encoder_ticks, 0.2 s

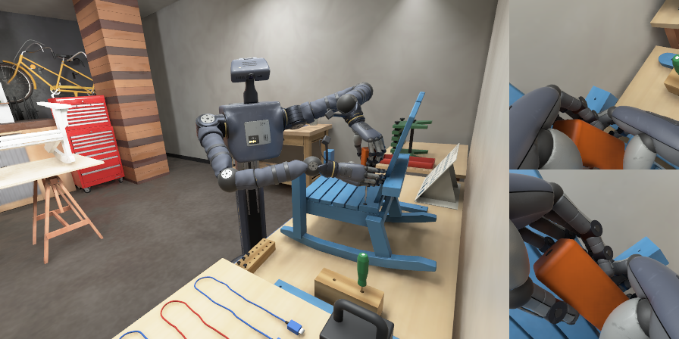R joints 58 0 -70 78 35 -22 100, 547 281 356, -17 96 -24, 99 17 0, 66, tips 15 7 124, 21 90 125, 4 87 125, -12 100 122, -28 89 109. L joints 122 55 -115 114 71 -68 69, 553 243 400, 1 1 -100, -99 -11 -1, 35, tips -1 -21 122, 22 -67 125, 6 -76 126, -14 -75 122, -27 -69 109. Torso joints 719. Base. Camera 1236 -391 664, -91 29 -30, 33 94 -7
2702,2051,1249,2937,2451,1800,3186,66,15,7,124,21,90,125,4,87,125,-12,100,122,-28,89,109,3432,2670,735,3344,2858,1273,2836,35,-1,-21,122,22,-67,125,6,-76,126,-14,-75,122,-27,-69,109,719,0,0,2048

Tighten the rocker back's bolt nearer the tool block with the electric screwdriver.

2709,2070,1247,2953,2467,1801,3184,68,15,7,124,21,93,125,4,87,125,-12,103,121,-28,90,109,3432,2665,734,3341,2860,1267,2842,20,15,-49,116,20,-57,122,5,-63,123,-12,-69,121,-27,-69,109,719,0,0,2048
